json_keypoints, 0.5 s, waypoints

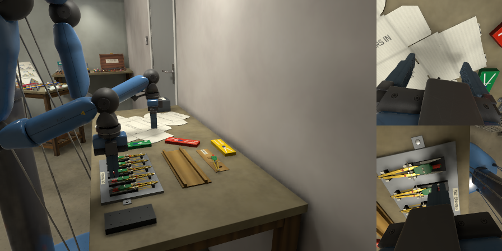R 277 -208 58, 0 -1 -100, -98 -20 0, 3. L 399 287 57, 0 0 -100, 0 -100 0, 94. Base. Camera 420 -941 441, 11 94 -31, 99 -13 -2
{"right": {"points": [276.4, -206.5, 178.4, 287.8, -205.2, 58.4, 265.2, -209.9, 58.4]}, "left": {"points": [399.3, 286.6, 177.3, 399.3, 229.6, 57.3, 399.3, 343.6, 57.4]}, "base": [0.0, 0.0, 0.000]}

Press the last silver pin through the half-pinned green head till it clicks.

{"right": {"points": [269.5, -84.8, 177.1, 279.6, -82.5, 57.1, 259.9, -86.6, 57.1]}, "left": {"points": [399.7, 286.5, 177.2, 399.6, 229.5, 57.2, 399.7, 343.5, 57.2]}}
